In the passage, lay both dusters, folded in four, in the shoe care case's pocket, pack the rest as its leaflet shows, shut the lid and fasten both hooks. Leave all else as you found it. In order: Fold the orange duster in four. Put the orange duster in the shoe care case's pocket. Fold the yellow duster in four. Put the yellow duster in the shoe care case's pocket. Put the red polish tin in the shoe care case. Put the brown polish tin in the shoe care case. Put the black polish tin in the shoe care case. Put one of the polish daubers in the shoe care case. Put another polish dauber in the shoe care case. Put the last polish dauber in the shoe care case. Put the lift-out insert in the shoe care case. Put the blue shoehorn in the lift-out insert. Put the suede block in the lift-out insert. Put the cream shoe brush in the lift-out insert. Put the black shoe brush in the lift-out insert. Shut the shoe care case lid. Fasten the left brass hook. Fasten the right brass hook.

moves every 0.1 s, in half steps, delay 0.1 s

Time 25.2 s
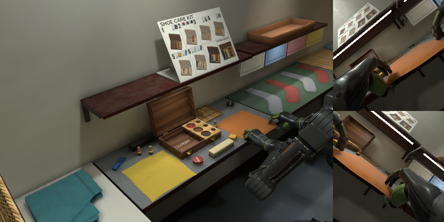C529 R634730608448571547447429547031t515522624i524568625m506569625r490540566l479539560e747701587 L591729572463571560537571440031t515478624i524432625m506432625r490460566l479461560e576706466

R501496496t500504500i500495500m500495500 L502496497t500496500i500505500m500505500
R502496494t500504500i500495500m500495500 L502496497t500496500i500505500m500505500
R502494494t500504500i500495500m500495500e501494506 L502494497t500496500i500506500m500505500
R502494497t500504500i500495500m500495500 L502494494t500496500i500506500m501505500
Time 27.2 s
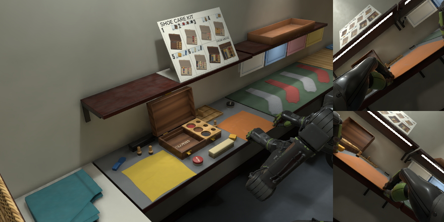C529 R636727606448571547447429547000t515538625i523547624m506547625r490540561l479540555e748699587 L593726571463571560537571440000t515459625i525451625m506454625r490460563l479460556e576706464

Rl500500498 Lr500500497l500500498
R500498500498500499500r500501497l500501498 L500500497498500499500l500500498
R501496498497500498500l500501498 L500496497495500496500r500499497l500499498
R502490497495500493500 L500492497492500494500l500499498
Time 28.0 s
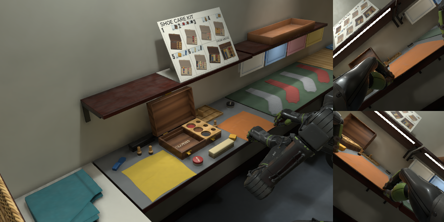C529 R637725605453578542442437552000t515538625i523547625m506547625r490542556l478541551e748697590 L593724570467578553541563434000t516459624i525451625m506456625r490459557l478459551e574704466

R505484494485500483500 L504482495480500489500
R505484494485500483500 L504482495480500489500
R503484493485500483500r499500500 L504482495482500488500t505458474
R503482493485500483500 L502482497482500488500
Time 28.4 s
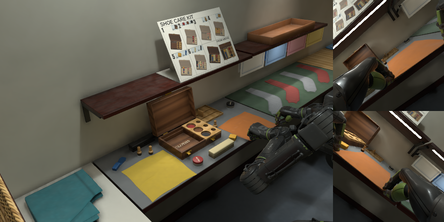C529 R638723604464587532435451559000t515538625i524547625m506547625r490543556l478542551e745694595 L595721568474587541546549426000t516458624i525451625m506456624r490458556l478458551e571702471

R505482494487500484500 L504482495482500488500
R505480494488498483500 L505480494482500488500
R506478492487498482500 L505478494482500488500
R506476492485500483500 L505476494482500488500
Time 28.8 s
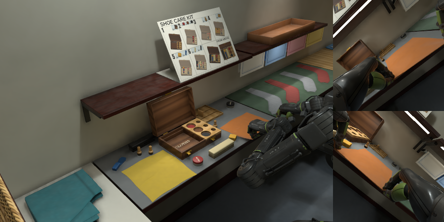C529 R639719602475594523430466563000t515538625i524547625m506547625r490543556l478542551e741692599 L596718567483594528550533420000t516458624i525451625m506456624r490457556l478458551e569700476

R505474491485500483500i492480489 L505474494482500488500
R506472492485500483500 L506474492480500489500e490480535
R506474492485500483500 L506472492482500488500
R506474492485500483500 L506472492482500488500
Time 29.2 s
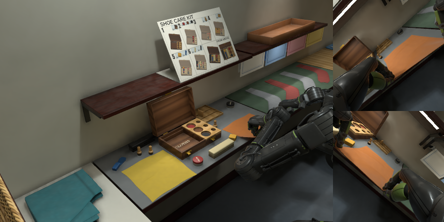C529 R641714600487599511427483566000t515538625i524546624m506547625r490543556l478542551e735689604 L597713565491599514552517416000t516458624i525451625m506456624r490457556l478458551e568697483

R507474491487500482500 L506474492482500488500
R507474491488500483500 L506474492480500489500
R507472491487500484500 L506474492480500489500e493478535
R506474492485500483500 L505474494483500489500e485468529
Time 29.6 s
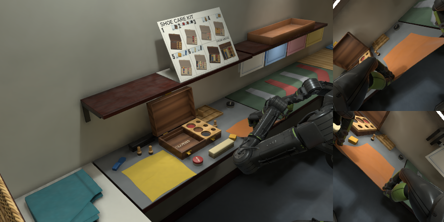C529 R642709598500600501426499567000t515538625i524546624m506547625r490543556l478542551e728686608 L599708563500600500553500415000t517458624i525451625m506456624r490457556l478458551e567694491

R505476494487500484500 L505476494483500489500e481462523
R503480493490500487500e476480514 L503480493486500492500e484464520
R504486495492500491500e486478514 L504486495489500494500e487472513
R504490495e494486508 L501492496e492484507
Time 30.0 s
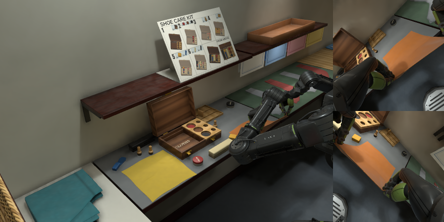C529 R644704596511599491427514566000t515538625i524546624m506546625r490543556l478542551e722683611 L600703562508599488552486416000t517457624i525450626m506456624r490457556l478458551e564686497

R502494497498500499500e498494503 L501494496498500499500e497494500
hold
hold
hold
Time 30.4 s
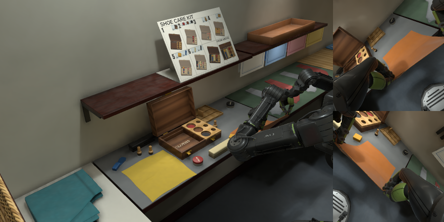C529 R644703595513599488427517566000t515538625i524546624m506546625r490543556l478542551e721681612 L601702561509599485552483416000t517457624i525450626m506456624r490457556l478458551e563684497

R498500503 L498500503e496492499
R494498508 L494500508e490482500
R488498516 L487498513e486476499
R481496521 L482498516e484470498
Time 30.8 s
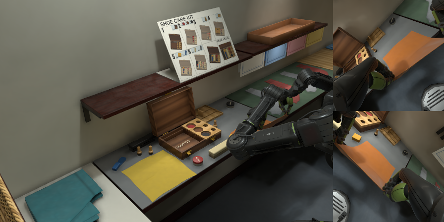C529 R643703597513598488427517566000t515538625i524546624m506546625r490543556l478542551e721681612 L600702563509598485552483416000t517457624i525450626m506456624r490457556l478458551e562682497

R478496524 L481500521e484466500
R477498525 L480500522
R477498525 L481498521
R478496524 L481498521
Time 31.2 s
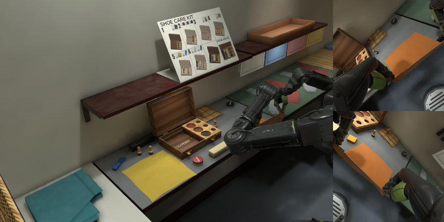C529 R638703603513598488427518566000t515538625i524546624m506546625r490543556l478542551e718681612 L595703568509598485552482417000t517457624i525450626m506456624r490457556l478458551e559676498

R478498524 L480502522
R477502525501500498500 L480504522500500500500
R477506525500500497500 L481506521498500499500
R478506524498500499500 L481508521
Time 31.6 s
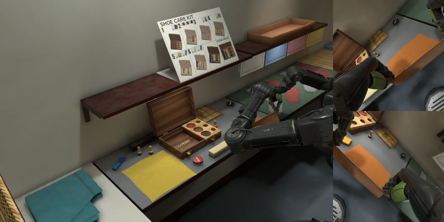C529 R633704609514598488427518566000t515538625i524546624m506546625r490543556l478542551e714680613 L591704573510598485552482417000t517457624i525450626m506456624r490457556l478458551e560676499

R478506524498500499500 L480508522498500499500
R480508525 L481508521
R480510525498500499500 L481510521498500499500
R480512522498500499500 L483512522497500498500
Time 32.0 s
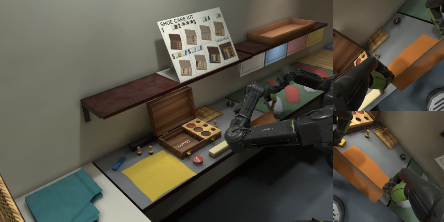C529 R628706615515598486427520566000t515538625i524546624m506546625r490543556l478542551e711680613 L587706578511598483552480417000t517457624i526450626m506456624r490457556l478458551e560676501

R481516521497500498500 L482516519497500498500
R482520519498500496500 L483518517497500498500
R482520519498500496500 L485522516496500499500
R484520520497500498500 L485522516496500499500
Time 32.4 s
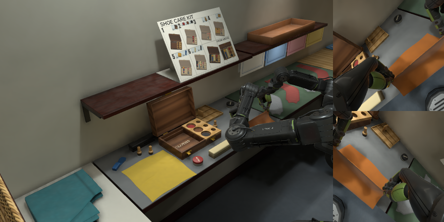C529 R624711619518597484428524565000t515538625i524546624m506546625r490543556l478542551e707680613 L583710583513597480551476418000t517457624i526450626m506456624r490457556l478458551e562676503

R483522517497500498500 L485520516497500498500
R486522514498500496500 L488520516497500498500
R490518512498500496500 L490518512497500498500
R491516511 L492516507497500498500
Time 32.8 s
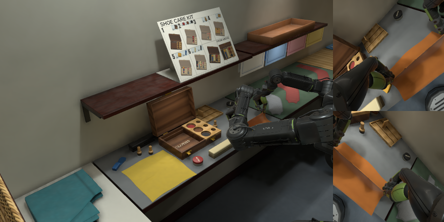C529 R621716623521596481429528564000t515538625i524546624m506546625r490543556l478542551e703681612 L580715587515596477551472418000t517457624i526450626m506456624r490457556l478458551e564677506

R494516508497500498500 L493516505497500498500
R495516503 L496516505497500498500
R493516505497500498500 L496516505496500499500
R495516506498500496500 L495516503496500499500
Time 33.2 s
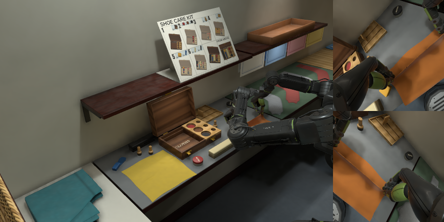C529 R619720625523595479429531563000t515539625i524546624m506546624r490543556l478542551e700682611 L578719588517595474550469419000t517457624i526450626m506456624r490457556l478458551e565678508

R495514506 L495514503497500498500
R496512505498500499500 L496514505
R498510503497500498500 L498510503498500499500
R499506502 L497506500
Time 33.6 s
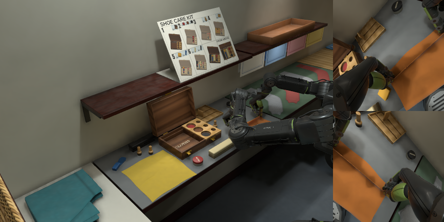C529 R618724627525594477430534563000t515539625i524546624m506545625r490543556l478542551e698682611 L577722590518594472550466420000t517457624i526450626m506456624r490457556l478458551e566678509

hold
hold
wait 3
L502498497
hold
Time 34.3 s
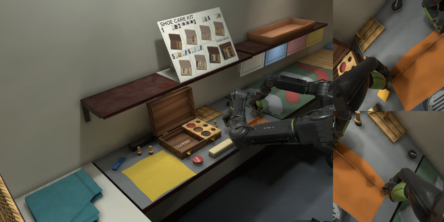C529 R618724627525594477430534563000t515539625i524546624m506545625r490543556l478542551e697682610 L577723590518594471550466420000t517457624i526450626m506456624r490457556l478458551e567678510

L501498496
hold
hold
R498498499i492481489m497482487 Lt505460475m497516488r499499500
Rt504532483i495489494m499490492r500499502l500499501 L500500500t503471484i494514493m499508493r499500502l500501501
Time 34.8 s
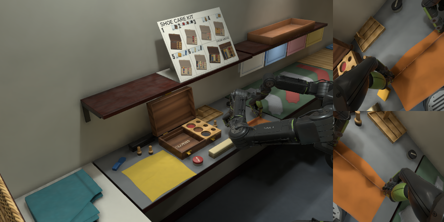C529 R618724627525594477430534563000t515539625i524546624m506545625r490543556l478542551e697682610 L577723590518594471550466420000t517457624i526450626m506456624r490457556l478458551e567679509

R500500500t501508496i500506500m500508499r500499504l501498505 L499502502t500496496i498497498m500490499r500501504l501501503
R499500502t500490500i499518501m500519501r501497507 L499500502t498515500i499485500m500481501r500502508l501503506
R498500503t499485500i498518500m501520501r500499507l501499506 L497500500t498520501i498485499m501477502l501502507
R496500502t499484501i498516500m501516501 L498500503t497523503i498487500m501479503
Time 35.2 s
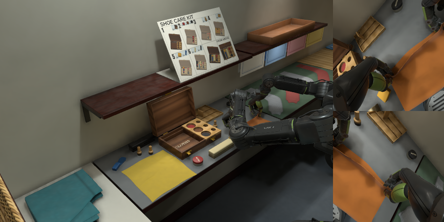C529 R618725627525594477430534563007t516537623i525558625m506559625r490540562l479540556e697682610 L577724590518594471550466420005t516462623i525440625m506443623r490459562l479461556e567679510

R495498503t499493500i499507500m500506500r500500502l500500502 L496498505t499509501i499495500m500492501r500500502l500500502
R493498505i500501500m500501500r500500502l500500501 L495498506t500501500m500500501l500500501
R492498507m500498500 L494498508r500501501
R491496508r500500501 L493498509t500498500
